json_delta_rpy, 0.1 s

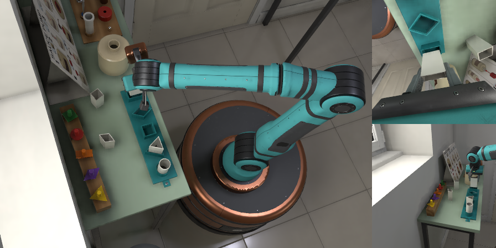R 323 -430 103, -15 -34 -93, 92 -40 0, 48. Camera 823 25 1401, -37 -17 -91, -70 69 16

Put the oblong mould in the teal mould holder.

{"arm": {"position": {"x": -0.3, "y": 0.0, "z": -3.4}, "rotation": {"roll": -0.1, "pitch": -0.2, "yaw": 0.0}, "grip": 0.36}}
